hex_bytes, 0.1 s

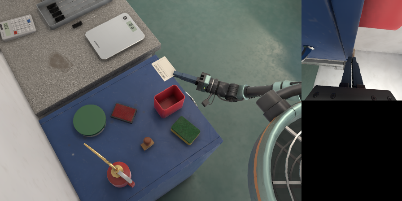R 111 1019 561, -94 0 35, 0 -100 0, 2. Camera 1020, 0 92 40, 100 0 0

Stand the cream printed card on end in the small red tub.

800800800800800800FFF
